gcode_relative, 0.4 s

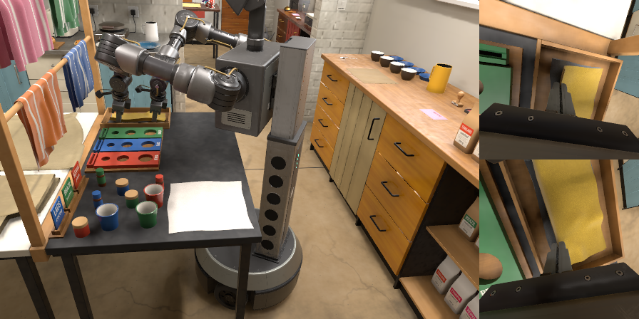R 494 36 32, 30 -13 -95, 41 -88 25, 2. L 632 110 32, 30 -14 -94, 41 -88 26, 2. Base. Camera -345 1262 722, 27 -81 -52, -93 -35 5

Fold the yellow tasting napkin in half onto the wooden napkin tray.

T1 G91 G1 X-0.4 Y0.1 Z0.9 A0.0 B0.0 C0.0 S23.9
T2 G91 G1 X-0.5 Y0.1 Z0.7 A0.0 B0.0 C0.0 S23.9
